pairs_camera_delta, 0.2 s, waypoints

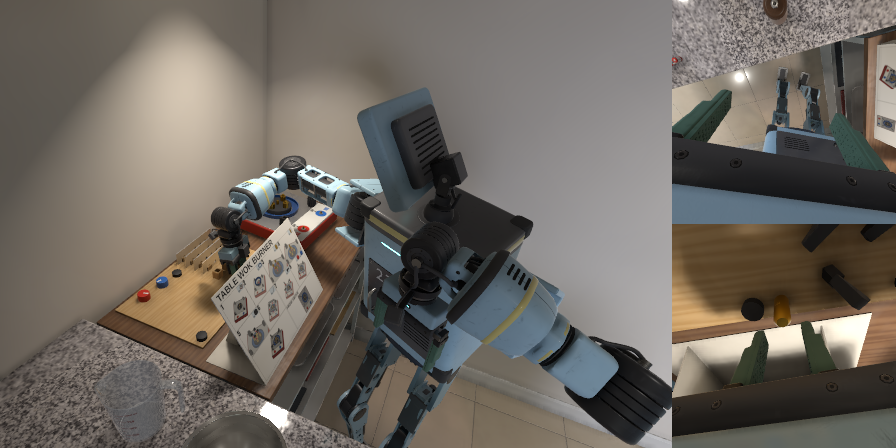R -317 166 1259, 9 87 48, 29 -49 82, 38. L 122 213 689, -10 83 54, -65 -47 60, 110. Base. Camera 1825, 10 -84 -54

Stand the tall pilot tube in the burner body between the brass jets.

R: position x=-1 y=+17 z=+11 rotation rx=+0.0 ry=+0.1 rz=+0.0 | L: position x=+0 y=+0 z=+0 rotation rx=-0.1 ry=+0.0 rz=-0.1 | base forward=+0 left=+0 turn_left=+0.0
